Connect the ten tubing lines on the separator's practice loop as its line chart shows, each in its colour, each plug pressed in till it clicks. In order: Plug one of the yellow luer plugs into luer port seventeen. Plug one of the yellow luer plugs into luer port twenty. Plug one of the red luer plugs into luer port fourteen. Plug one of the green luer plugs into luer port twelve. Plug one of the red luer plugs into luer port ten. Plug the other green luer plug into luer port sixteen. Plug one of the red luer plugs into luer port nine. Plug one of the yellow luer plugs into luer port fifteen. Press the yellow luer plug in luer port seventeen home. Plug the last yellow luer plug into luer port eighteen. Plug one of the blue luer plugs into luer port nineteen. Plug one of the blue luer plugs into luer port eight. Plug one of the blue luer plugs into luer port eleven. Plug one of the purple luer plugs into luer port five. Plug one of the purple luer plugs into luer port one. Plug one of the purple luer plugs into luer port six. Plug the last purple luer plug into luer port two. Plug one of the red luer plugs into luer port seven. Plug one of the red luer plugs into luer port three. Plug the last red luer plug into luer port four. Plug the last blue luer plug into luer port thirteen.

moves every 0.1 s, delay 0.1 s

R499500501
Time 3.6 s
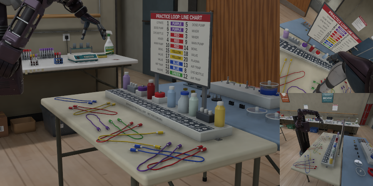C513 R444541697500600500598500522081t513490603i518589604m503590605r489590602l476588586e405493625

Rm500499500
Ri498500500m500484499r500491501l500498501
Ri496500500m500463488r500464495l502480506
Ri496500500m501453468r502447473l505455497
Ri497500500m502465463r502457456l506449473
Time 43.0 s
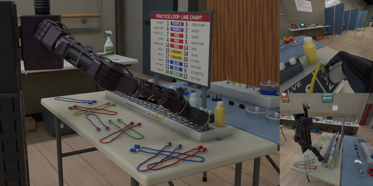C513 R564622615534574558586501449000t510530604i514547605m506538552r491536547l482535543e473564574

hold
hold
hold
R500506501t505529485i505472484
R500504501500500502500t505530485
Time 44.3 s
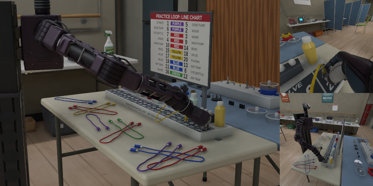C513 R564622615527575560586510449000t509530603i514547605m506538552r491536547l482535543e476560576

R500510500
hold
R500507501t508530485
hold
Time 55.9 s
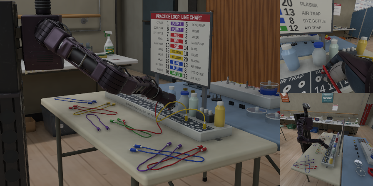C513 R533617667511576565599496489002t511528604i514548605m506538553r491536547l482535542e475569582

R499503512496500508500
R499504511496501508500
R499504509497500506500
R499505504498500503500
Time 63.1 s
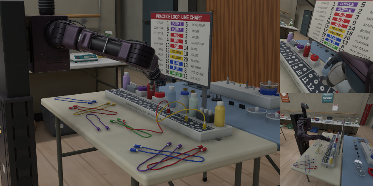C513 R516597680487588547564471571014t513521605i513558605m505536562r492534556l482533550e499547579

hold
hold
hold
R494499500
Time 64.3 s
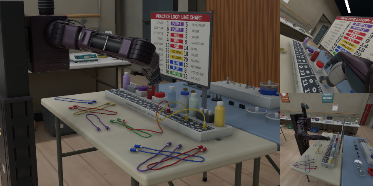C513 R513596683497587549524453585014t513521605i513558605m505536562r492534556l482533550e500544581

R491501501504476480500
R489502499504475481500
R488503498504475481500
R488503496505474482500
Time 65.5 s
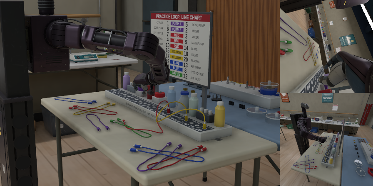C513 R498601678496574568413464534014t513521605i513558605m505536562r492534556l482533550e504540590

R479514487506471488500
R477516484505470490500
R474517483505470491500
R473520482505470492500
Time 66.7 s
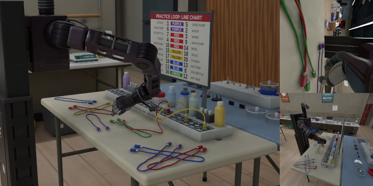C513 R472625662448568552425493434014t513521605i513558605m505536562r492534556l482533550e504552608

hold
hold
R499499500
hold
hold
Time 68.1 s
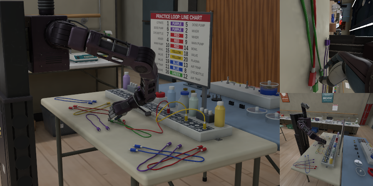C513 R468632667447568551426492433014t513521605i513558605m505536562r492534556l482533550e502556615

hold
R499501500
Rt501500500
hold
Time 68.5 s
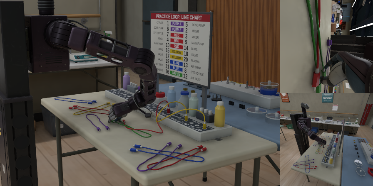C513 R468634667447568551426493433013t512521604i513558605m505536562r492534556l482533550e501558616

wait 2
Rt501505500i500496500
hold
Rt501505500i500496500
Rt501505500i500496500
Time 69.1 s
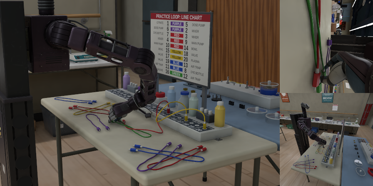C513 R468634667447568551426493433009t511524605i513555605m505536562r492534556l482533550e501558616

Rt501505500i500496500
Rt501505500i500496500
Rt501505500i501496500
Rt501501500i500499500
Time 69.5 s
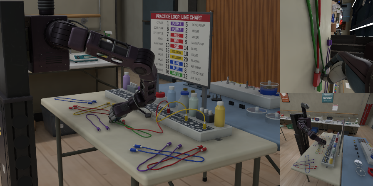C513 R468634667447568551426493433003t512528605i513551605m505536562r492534556l482533550e501558616

Rt502509497i502492497m500501499r500500499l500500499
Rt503516493i503484493m500500497r500500497l501500498
Rt503518493i503483493
Rt502510496i501490496m500500497l501500498
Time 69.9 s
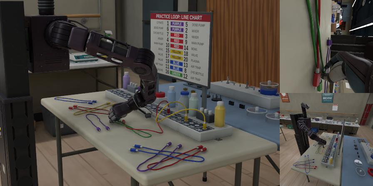C513 R468634667447568551426493433000t512530604i514550605m505537561r492534555l482533549e501558616

Rt501508497i499492497m500500497r500500498l501500498
Rr500500498
Ri501493498m500500497r500500498l500500498
Rt502509498i501493498r500500498l500500498
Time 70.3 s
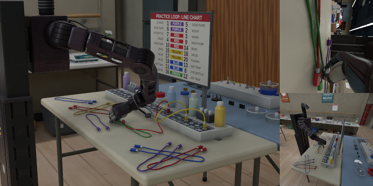C513 R468634667447568551426493433001t512530604i513549605m505536558r492534552l483533547e501558616

Rm500500497r500500498
R499499500i501492497r500500498l500500498
R499494501
R497487502500501500500m500501498r500501498l500501499
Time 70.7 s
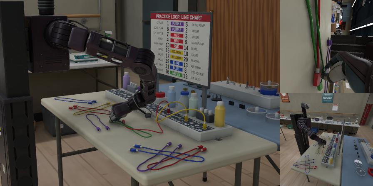C513 R468634667447568551426493433001t512530604i513550605m505537554r492533550l482533545e501558615

R491472505500505500500
R483460508501510501500
R477457510501518503500t501511496i501490497r500501499l500501499
R473460511501526505500t501513495i502488496
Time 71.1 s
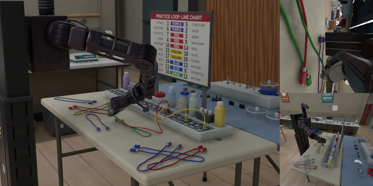C513 R465624669451568554422493438001t513530605i513550605m505538553r492534548l482534544e504551611

R473465512501531507500t502515494i503486495
R476469512500532508500t502516493i503484493r499501499l500501500
R481475511499531511500t503518492i503482492
R486479511499531513500i502481491
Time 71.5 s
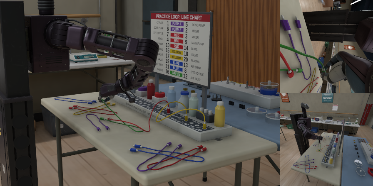C513 R456610673470565570405487471000t512531604i514550605m505538552r492535547l482535543e504547598

R491484510499531514500t503519492i502482492
R495487509498531515500t504518493
R500490508498530517500
R503493508498529518500
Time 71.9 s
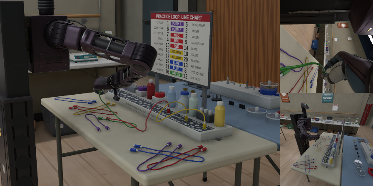C513 R453603678489563577406469512000t510531604i513549605m505538552r491536547l482535543e501551588

R506495507498529519500
R508497507498528519500
R511498506499527519500
R513500506499527520500t506519492
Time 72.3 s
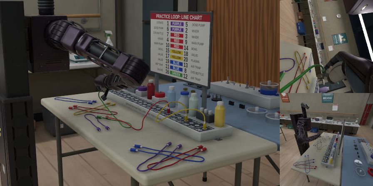C513 R455600680503565576428449547000t511530604i514549605m505538552r491536547l482535543e493563578

R515501505499527521500
R517502505499526522500
R519502505499526522500
R521503505500526522500
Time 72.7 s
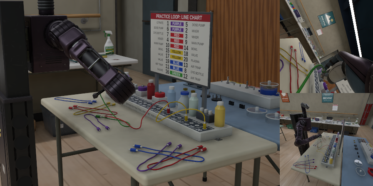C513 R461600682510568572465434567000t512530604i514549605m505538552r491536547l482535543e480577571

R523503504500526523500
R525504503501525523500
R527505503501525524500
R529506503501525523500
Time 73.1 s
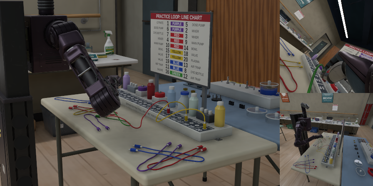C513 R470600683512572568510431571000t513530604i514549605m505538552r491536547l482535543e467588570

R532506503501526524500
R534507502502526523500
R537508501502526523500
R540509500502526523500
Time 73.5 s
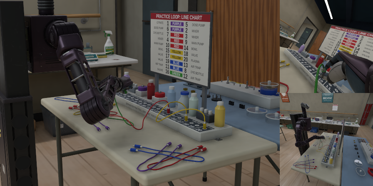C513 R483602684511574566553440559000t513530604i514549605m505538552r491536547l482535543e458596576

R542509500503525522500
R543510500503525522500
R543512500503525522500t502519492e498510533
R542513501503526522500e499508536
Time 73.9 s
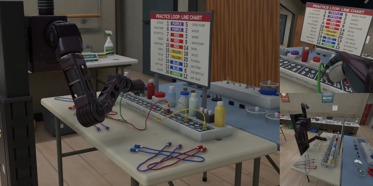C513 R499605684510575565585459534000t514530604i514549605m505538552r491536547l482535543e454602586

R540515501503526521500e499507539
R537517502502525519500e499506540
R530519503502520515500e501503534
R524519504501514510500
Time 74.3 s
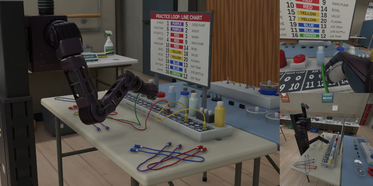C513 R515610684510575565599485501000t513530604i514549605m505538552r491536547l482535543e454604600

R514515503500507505500
R507509502
Rt501514495i502487495
R500501501t501508498i501492498
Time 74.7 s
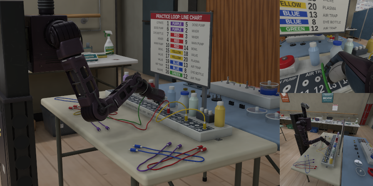C513 R522616685511575565599495489000t513530604i514549605m505538552r491536547l482535543e455604607

hold
Rt501509497
Rt501510497i501491497
hold
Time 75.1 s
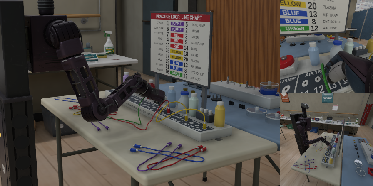C513 R522616685512575565599494488001t513530604i513550605m505538552r491536547l482535543e455604607

hold
hold
hold
hold
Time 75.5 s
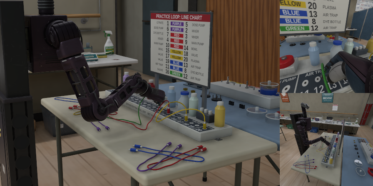C513 R522616685512575565599494489001t512530604i513550605m505538552r491536547l482535543e455604607

hold
hold
hold
hold
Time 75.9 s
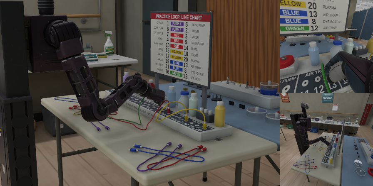C513 R522616685512575565599494489001t512530604i513550605m505538552r491536547l482535543e455604607

hold
hold
R499501504t502513496i502488496
R498502507501500500500t502514495i502487495e503499501
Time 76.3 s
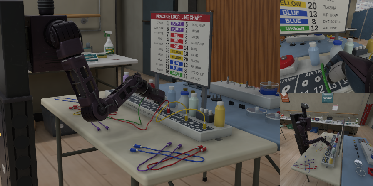C513 R522616685512575565599494489001t512530604i513550605m505538552r491536547l482535543e455604607

R497503511501500499500e504499502
R497504512501500499500e504499502
R496506511501500499500e503499502
R497506508e504498500
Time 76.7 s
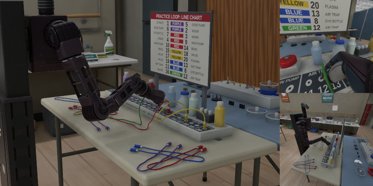C513 R521618689512575565599494488001t512530604i513549605m505538552r491536547l482535543e456604608

R499504504
R500504502
R499504501
R499504501e503499496
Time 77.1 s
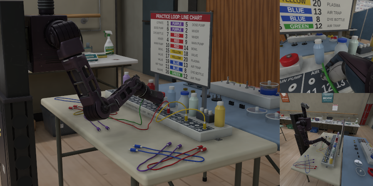C513 R521620691513574566599493488001t512530604i513549605m505538552r491536547l482535543e457603608

R499504500e504499496
R500505500t502515495i503485495
R498506501t501518493i503483493
R498507501t502521491i504480491
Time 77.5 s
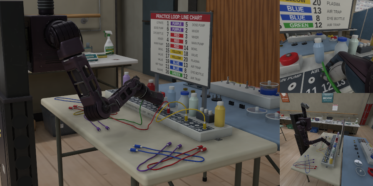C513 R521621691513574566599493488000t513530604i513549605m505538552r491536547l482535543e458603607

R499507502t502523490i504477489
R500508502t502526488i505475488
R501507501t503528486i506473486
R501508499
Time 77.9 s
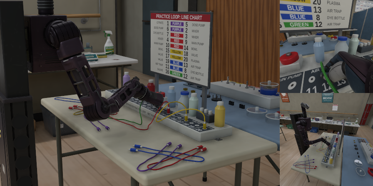C513 R521621691513573567599493488000t514531604i513549605m505538552r491536547l482535543e457603607

R500508498i506473485
R498508499
R497508501
R497509502
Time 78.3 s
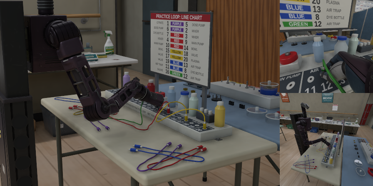C513 R521622690513573567599493488000t516532604i513549605m505538552r491536547l482535543e457603606

hold
R499509502
hold
hold
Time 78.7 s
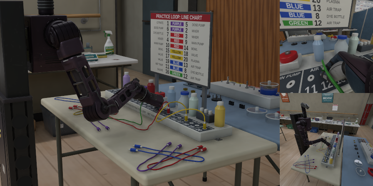C513 R521623690513573566599493488000t516532604i513550605m505538552r491536547l482535543e457604607

R499503501i506473486
R499501501t500519492i504480491m500500502r500500501l500500501
R499500501t498502498i501495498m500499504r500499505l500499502
Rt497491500i499506500m500499508r501497506l501498506
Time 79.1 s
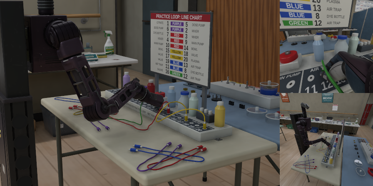C513 R521623690513574566599493488000t515532604i513550605m505537553r491536547l482535543e457604607

R498497498t497489500i499508500m500500505r500499506l501499504
R496490494t497489501i499508500m500500503
R490478486t499495500i500504500m500500502r500500503l500500501
R482468480501499499500t500499500i500501500m500500503l500500501
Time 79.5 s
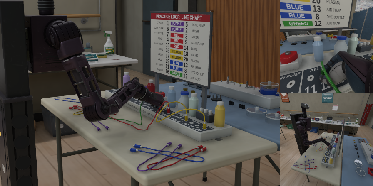C513 R520621689513574566599493488013t512522604i512557605m505537559r491534554l482534548e457604606

R472466479502495493500i500499500m500500502r500500501e491500468
R465468482503491486500l500500501e486499462
R463476487504487482500m500500501
R466483492504486482500
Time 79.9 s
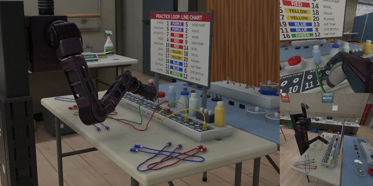C513 R511609682515571568599485493014t512521604i512558605m506536562r492534556l482534549e453604595

R475491497503489487500l500499501
R486495499502493493500
R494499500501497497500
R498500501
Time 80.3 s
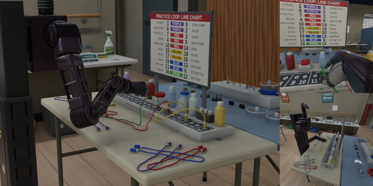C513 R501604679518565574594467507014t512521604i512558605m506536562r492534556l482533550e448603585

hold
hold
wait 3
R501500501
hold
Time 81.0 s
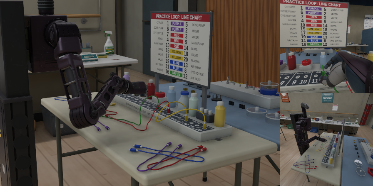C513 R501604679518565574594466507014t512521604i512558605m506536562r492534556l482533550e448603584

hold
hold
B500500501
B500501507
B501504520
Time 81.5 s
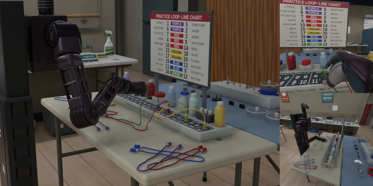C513 R501604680517565574594466507014t512521604i512558605m506536562r492534556l482533550e448603584

B502507535
B502509549
B502511561
B503513569
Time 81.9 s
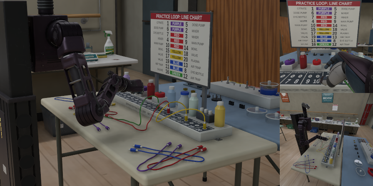C513 R494604694509565575593466518014t512521604i512558605m506536562r492534556l482533550e452603592

B503514575
B503515577
B503514576
R499500500 B503513571
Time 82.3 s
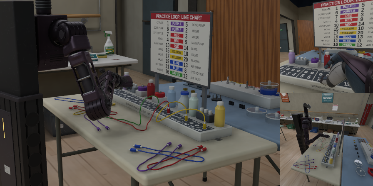C513 R477604720493565576587466537014t512521604i512558605m506536562r492534556l482533550e457603610

B502512564
B502510553
B502508541
B501505526
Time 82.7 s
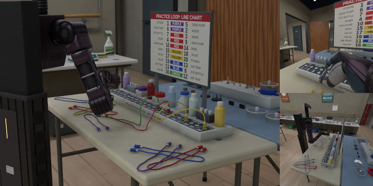C513 R459604737480565573579466551014t512521604i512558605m506536562r492534556l482533550e459603627

hold
hold
hold
hold
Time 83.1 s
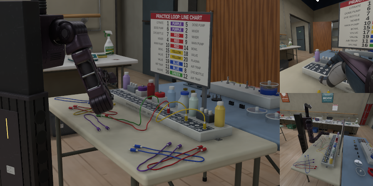C513 R456604740478565573577466554014t512521604i512558605m506536562r492534556l482533550e459603631

hold
R502499498
R507498497500499498500
R513497502503494491500
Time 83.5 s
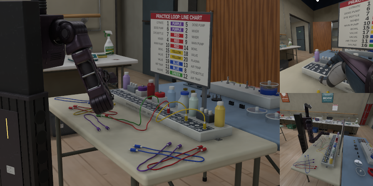C513 R457604740478565573577466554014t512521604i512558605m506536562r492534556l482533550e459602631

R518496510506488483500
R520496516507484478500
R520495519507483476500
R518495518508483475500
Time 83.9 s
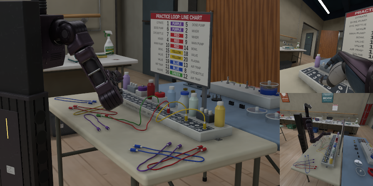C513 R464602744481564574558446562014t512521604i512558605m506536562r492534556l482533550e469598631

R517495515508482474500
R514497510508482475500
R512497506507482475500
R510498502507482475500
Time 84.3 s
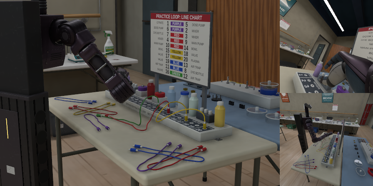C513 R471601749484562577520426564014t512521604i512558605m506536562r492534556l482533550e480590634

R509498498507481475500
R507499494507481476500
R506499491507481475500
R504499487507481475500
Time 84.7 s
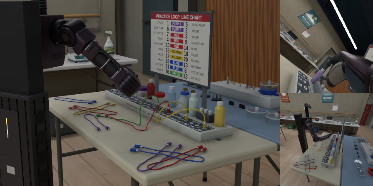C513 R474600748485559579477420556014t512521604i512558605m506536562r492534556l482533550e487584636

R503499484507480476500
R502500481506479477500
R501501479506479477500
R500503476505478477500
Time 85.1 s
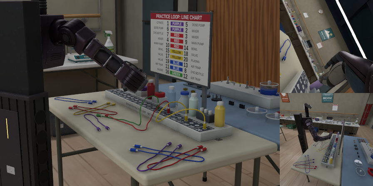C513 R476600741483557580439430537014t512521604i512558605m506536562r492534556l482533550e491579635

R498504473505478477500
R497506469504478478500
R495508465504477479500
R493511461503476480500
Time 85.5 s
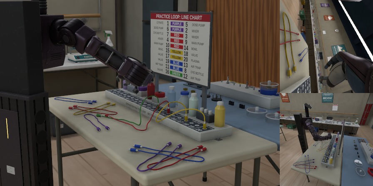C513 R475602730477558578413451510014t512521604i512558605m506536562r492534556l482533550e495573633

R491513457502475481500
R488515453501476483500
R487516451500477486500
R486518450499479488500
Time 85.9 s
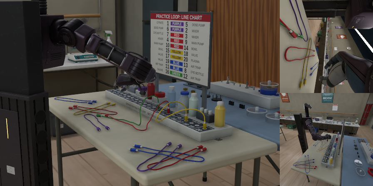C513 R472607712467562571406474479014t512521604i512558605m506536562r492534556l482533550e498566627

R485520450498479488500
R485523453498478489500
R486525459497479491500
R487527469497483494500
